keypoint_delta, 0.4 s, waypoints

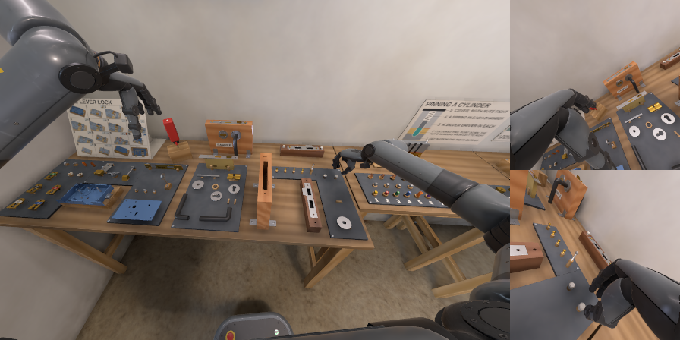R 389 547 548, -3 100 6, -45 -6 89, 23, tips 17 27 123, 25 67 125, 6 67 125, -13 40 67. L -284 224 402, 0 100 0, 7 0 -100, 96, tips 17 13 122, 29 -106 123, 6 -107 125, -18 -107 121. Base. Camera 613, 0 71 70, 100 0 0

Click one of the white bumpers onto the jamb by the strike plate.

R501544502501500496498500504t500499501i500500500m500501500r500500500 L500500500 B500500500
